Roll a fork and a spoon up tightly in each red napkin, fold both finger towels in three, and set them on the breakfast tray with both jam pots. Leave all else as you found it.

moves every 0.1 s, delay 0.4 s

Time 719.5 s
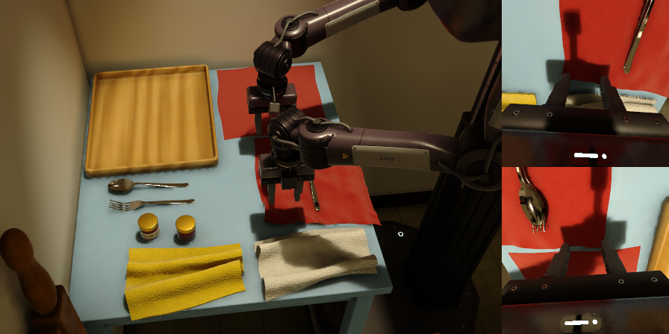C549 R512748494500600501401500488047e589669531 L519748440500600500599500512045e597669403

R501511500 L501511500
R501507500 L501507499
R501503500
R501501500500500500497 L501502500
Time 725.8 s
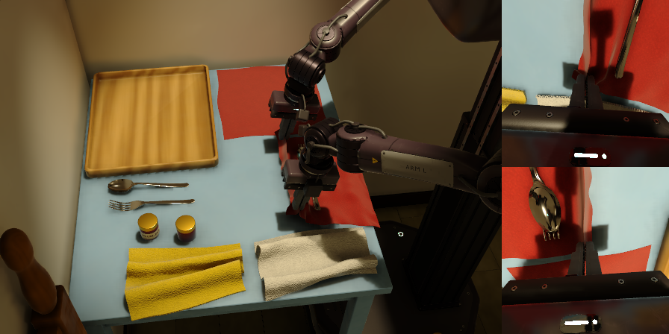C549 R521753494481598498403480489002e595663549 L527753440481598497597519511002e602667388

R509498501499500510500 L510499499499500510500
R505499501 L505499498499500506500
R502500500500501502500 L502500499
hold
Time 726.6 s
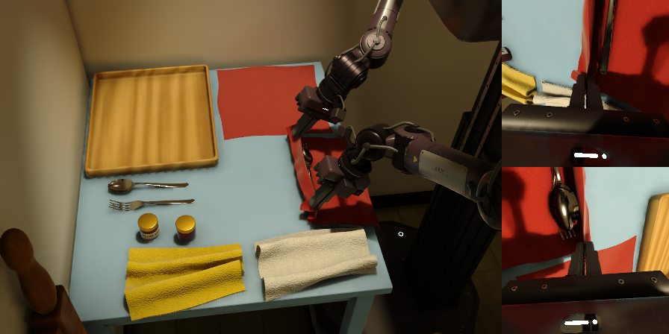C549 R529750495450586494414450490002e595656562 L535751440450586495586550510002e598661375

R509501500500500503500 L509503500499499505500
R510503501500500503500 L510504500499499506500
R511505501500500502500 L511505500499500506500
R510505500500500502500 L511506500499500506500
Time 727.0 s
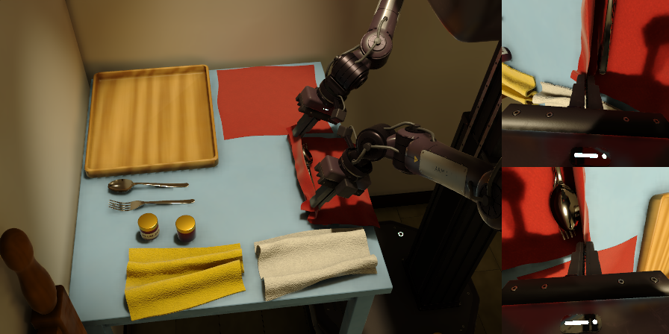C549 R529751494450586494414449490002e596656562 L536751440449586494585551510002e598661375

R508505500 L508505500499500505500
R506505500 L506503500500500503500
hold
L502501500500500501500
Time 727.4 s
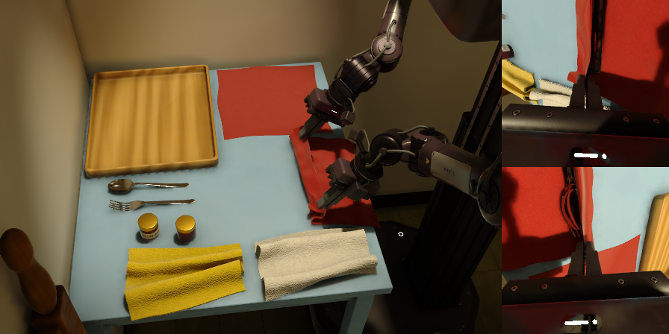C549 R533752495447585494416447490002e597656562 L540753441443582493581557510002e599663377

hold
hold
hold
R501500500500500501516 L501499499500500500516
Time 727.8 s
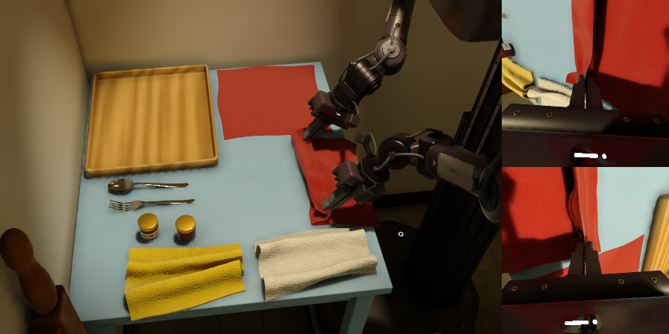C549 R535754495446584494417446490002e598657561 L542755441439579493578561509002e600663379

hold
R501499500500500500500
R501499500 L500500500
hold
hold
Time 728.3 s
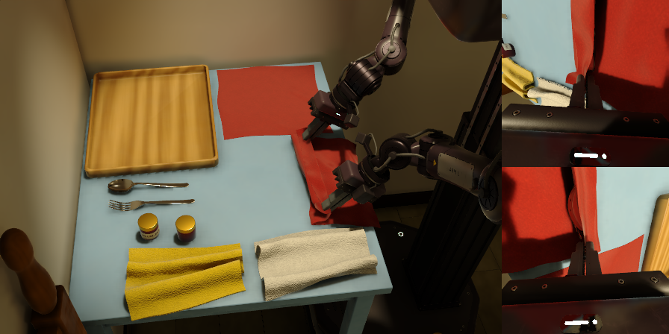C549 R535754495446584494417445490002e598657561 L543755441439579493578562509002e600664379

hold
hold
R504494500 L504495500
R507489500 L507490500
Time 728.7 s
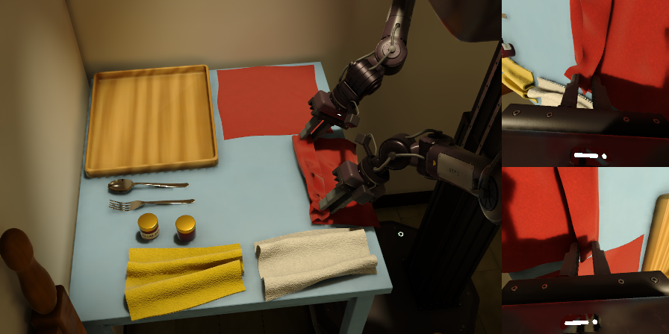C549 R535754495446584494417445490018e598657561 L542755441439579493578562509018e600664379

R510485501 L510487501
R512483501 L513485502
R515486501 L516486502
R518491501500500500507 L517489501500500500507
R520493498500500501500 L518491500
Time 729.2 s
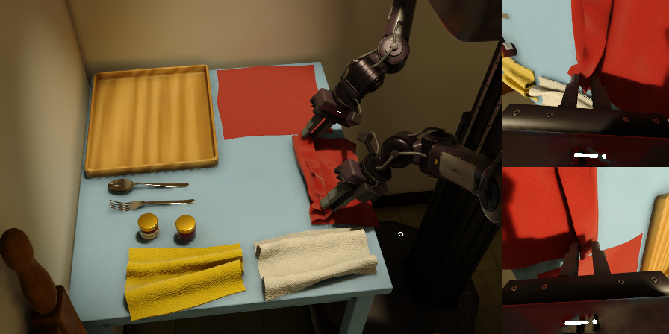C549 R537752495446584494417445490018e599656562 L544753441439579493578562509018e600663378

R521495496500500502516 L519492500500500500516
R522496494500500502500 L521493500
R523497493500500502522 L521495499499500500506e505500501
R520498494 L518497499
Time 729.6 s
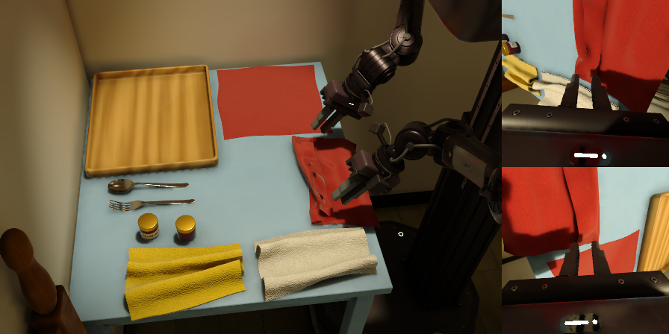C549 R543746495446584494417446490018e601653565 L550747441439579493578561509018e602662377

R515499496500500501500 L514499500
R508500497500500501500 L508500500
hold
hold
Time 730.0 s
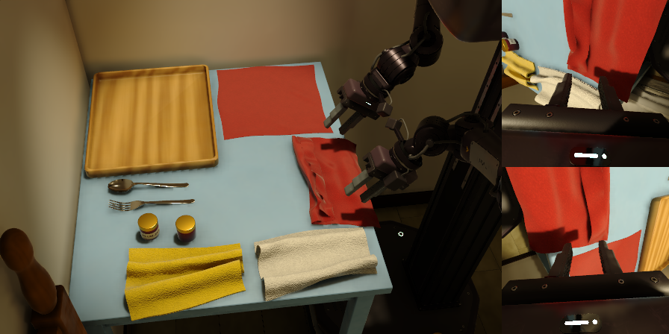C549 R552744493444583493418444490040e606653564 L559744441439579493579561509040e605662376

hold
hold
hold
R500500500
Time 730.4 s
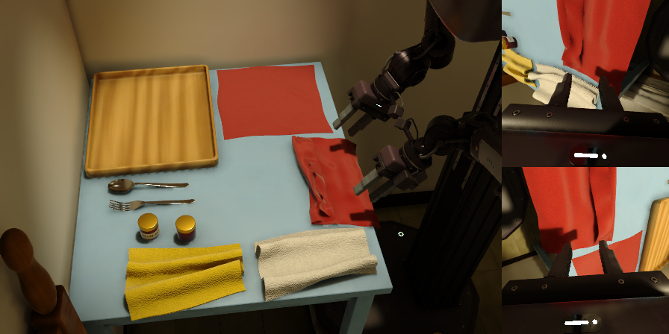C549 R556744492443582493419442490040e608653563 L562744441439579493578561509040e607662377

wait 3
R495504498500500500503 L495503499500500501503
R490508496500500500505 L489507498500500501506
R486511495 L485511497
R485513494 L484513497
R489514496 L489514498
